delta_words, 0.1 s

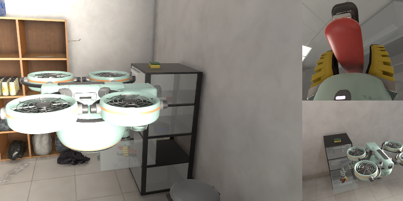R -130 902 1691, 19 98 -4, 21 0 98, 63. Camera 926, 1 28 96, 100 -4 0

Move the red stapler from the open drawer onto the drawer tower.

R right 0 tipaway 0 close 40
